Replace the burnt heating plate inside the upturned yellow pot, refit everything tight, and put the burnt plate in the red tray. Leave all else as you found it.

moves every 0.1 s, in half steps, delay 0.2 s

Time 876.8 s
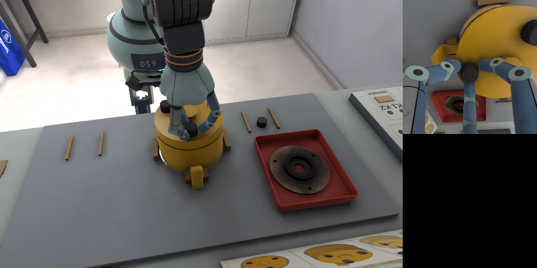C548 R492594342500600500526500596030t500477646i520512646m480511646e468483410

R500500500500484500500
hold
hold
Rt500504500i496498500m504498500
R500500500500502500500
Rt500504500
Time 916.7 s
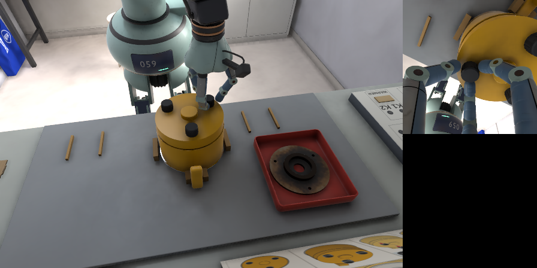C548 R502594364500600500414500449030t500477646i520511646m480511646e471474422

R500498500499390501500
R500500500499390501500
R500500500501392501500
R499500499501390501500
R500500500500392500500
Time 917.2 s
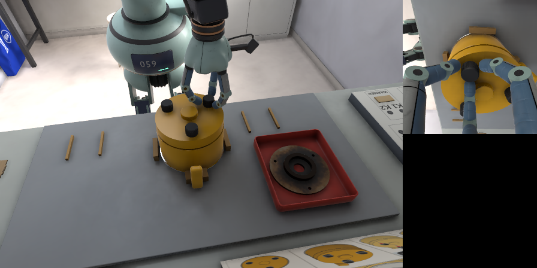C548 R502594364500600500491500400031t500476646i520512647m480511646e471474422

R500500500500392500500
R500500500499390501500
R500502500499390501500
R500500500500390500500
R500500500500390500500
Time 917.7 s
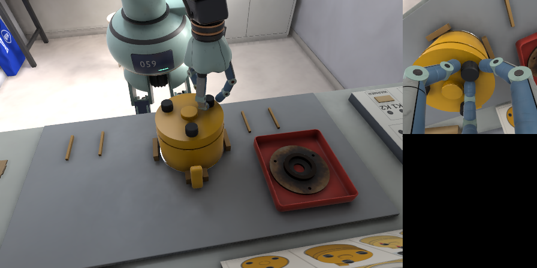C548 R502594364500600500581500442031t500476646i520512647m480511646e471474422

R500500500499392501500
R500500500499390501500
R500500500501390501500
R500500500501392501500
R500500500499390501500
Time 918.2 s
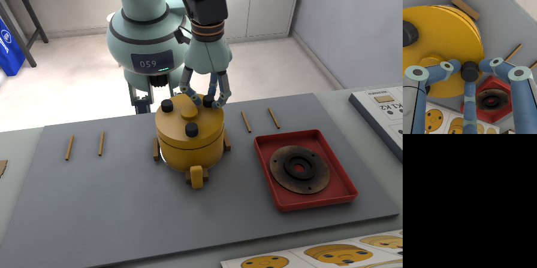C548 R502594364500600500586500550031t500476646i520512647m480511646e471474422

R500500500499392501500
R501500501500392500500
R500500500500398500500
R500500500500410500500
R500500500500446500500
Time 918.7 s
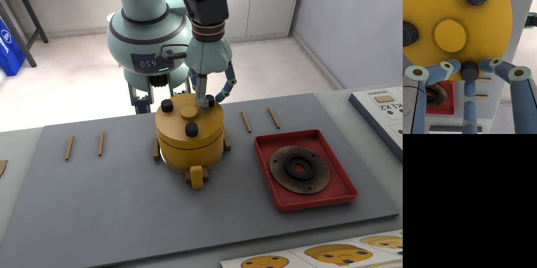C548 R502594364500600500502500600031t500476646i520512647m480511646e471474422

hold
R500500500500498500500
hold
Rt500504500i495497500m504498500
hold
R500500500500502500500t500504500i495497499
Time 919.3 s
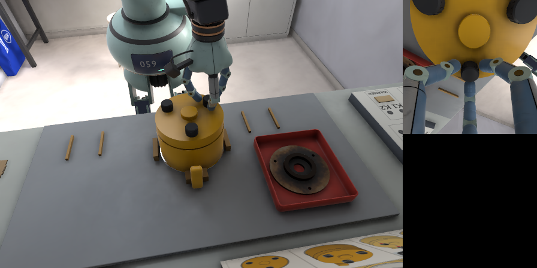C548 R502594364500600500478500597029t500477646i520511647m481511646e471474422

R500500500500504500500t500504500i497499499m504498500
R500500500500504500500t500499500i499499499m501500500
R500500500500510500500t500503498i493496497m505497497
R500502500500524500500t500507496i488493494m510494494
R500502500500556500500i489494495m509494495
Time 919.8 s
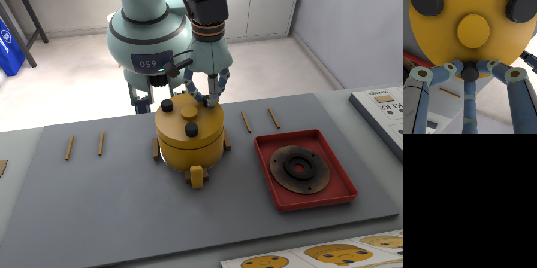C548 R502594364500600500482500598023t500480646i517509647m484510647e471474422

R500500500500586500500i490496495
R500500500500604500500t500507498i489496495
R500500500500614500500t500508497i488495494m510493495
R500498500500616500500t500509497i487494494m511492494
R500500500500618497500t500509496i486494493m512492493
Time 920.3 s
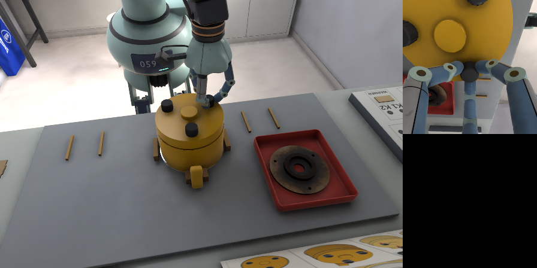C548 R502594364500600500559500581020t500481646i516508646m485509646e471474422

R500500500500616497500
R500498500500616500500
R500500500500616500500
R500500500501616499500
R500498500501618499500
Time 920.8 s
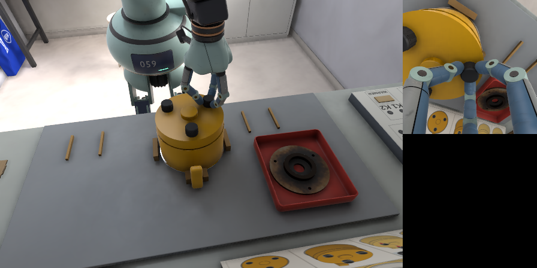C548 R502595364500600500598500483020t500482646i515508646m485509646e471474422

R500498500500616500500
R500500500499616499500
R500500500499618499500
R500498500501618499500
R500498500501618499500
